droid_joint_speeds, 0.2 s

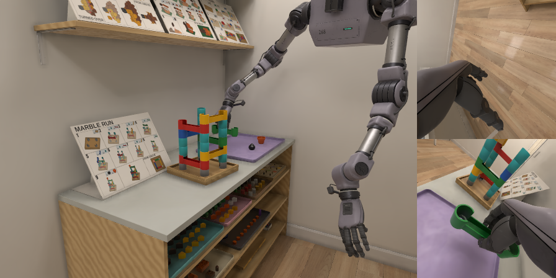R joints -32 54 91 86 -29 -51, 285 -514 871, 0 0 -100, 89 45 0, 22, tips 15 27 124, 22 64 125, 5 64 125, -12 41 57, -28 39 52. L joints 9 9 39 147 37 -152, 323 352 662, -40 37 -84, -91 -28 31, 96, tips 15 12 123, 26 -105 124, 5 -106 125, -16 -106 122, -40 -102 103. Torso joints 636. Base. Camera 1189 840 1224, -49 -84 -24, -86 51 0

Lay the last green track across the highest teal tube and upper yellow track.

[0.33, -0.40, 0.32, -1.18, -0.38, 0.94, 0.93, 0.000, 0.000, 0.000, 0.000, 0.000, 0.000, 0.000, 0.000, 0.000, -0.001, 0.004, -0.005, -0.001, 0.004, -0.005, 0.00, 0.00, 0.00, 0.00, 0.00, 0.00, 0.00, 0.000, 0.000, 0.000, 0.000, 0.000, 0.000, 0.000, 0.000, 0.000, 0.000, 0.000, 0.000, 0.000, 0.000, 0.000, 0.000, 0.000, 0.000, 0.00]
